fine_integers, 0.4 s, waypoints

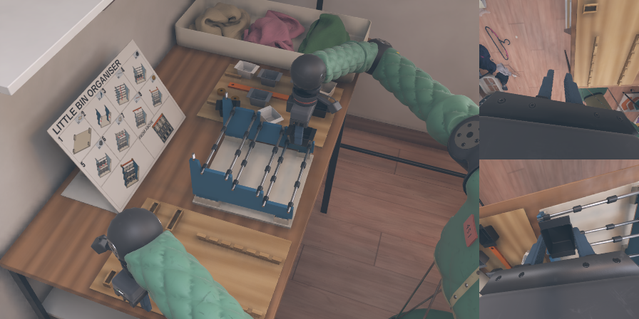R 495 -403 139, 0 0 -100, 36 93 0, 51. L 842 134 225, 0 1 -100, -62 -79 -1, 22. Camera 680 602 1105, -1 -69 -73, -100 2 0
49529,-40338,13888,-5750,-30848,-29,5088,84163,13369,22533,-29647,10223,-11,2167

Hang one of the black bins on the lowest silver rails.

50289,-37966,14349,-5618,-30890,86,4717,84108,13420,22605,-29652,10230,-23,2167
